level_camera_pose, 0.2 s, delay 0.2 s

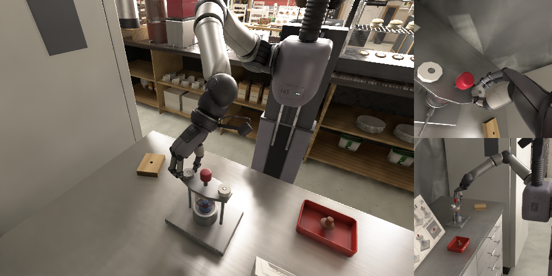R -37 354 343, 0 100 0, -80 0 -60, 20, tips 12 23 104, 20 56 105, 5 56 105, -8 34 50. Base. Camera 510, 1 59 80, 100 -2 0
R491589336500600500420500440020t500500500i500500500m500500500r500500500 B500500500

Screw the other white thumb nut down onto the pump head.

R491588336500600500405500468005t504523491i498487496m500487495r500501498
